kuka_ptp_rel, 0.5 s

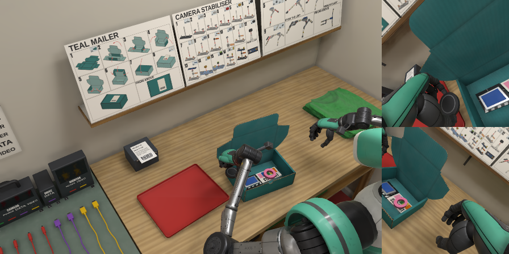R joints 55 73 -56 123 60 -55 38, 476 -214 1017, 6 11 -99, 96 27 9, 33, tips 15 23 125, 21 71 126, 4 71 125, -13 72 122, -27 74 109. L joints 37 35 -37 112 22 -89 48, 518 162 971, 1 1 -100, -99 -11 -1, 32, tips 15 -12 125, 15 -74 125, 6 -45 63, -10 -43 56, -22 -42 51. Torso joints 321. Base. Camera -273 661 2019, 69 -29 -66, -40 -92 -2

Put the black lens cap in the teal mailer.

R: PTP_REL {A1 0.03, A2 -0.11, A3 -0.02, A4 0.04, A5 -0.13, A6 -0.13, A7 0.10}
R: GRIP(33.6)
L: PTP_REL {A1 0.82, A2 -10.32, A3 -9.20, A4 -8.59, A5 -6.93, A6 5.46, A7 0.08}
L: GRIP(17.1)
